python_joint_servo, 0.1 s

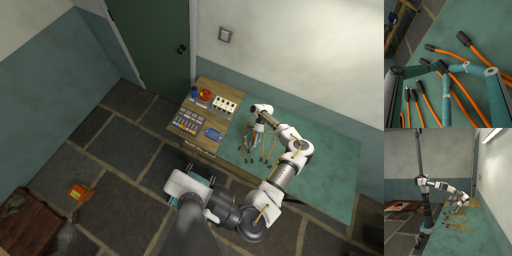R joints 86 23 -117 71 120 -102 30, 456 -224 18, -72 -16 -68, 66 15 -73, 13, tips 0 -20 200, 9 3 197, -9 2 197. Torso joints 390. Base. Camera 44 20 1069, 32 18 -93, 47 -88 0
arm.servo_j([1.504, 0.409, -2.047, 1.231, 2.102, -1.773, 0.525])
arm.gripper.move(0.013)
arm.move_thumb(0.000, -0.020, 0.200)
arm.move_index(0.009, 0.003, 0.197)
arm.move_middle(-0.009, 0.002, 0.197)
torso.move(0.390)
base.move(0.000, 0.000, 0.000)

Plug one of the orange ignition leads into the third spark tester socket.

arm.servo_j([1.500, 0.404, -2.051, 1.222, 2.102, -1.769, 0.520])
arm.gripper.move(0.000)
arm.move_index(-0.001, 0.000, 0.193)
arm.move_middle(0.001, 0.001, 0.193)
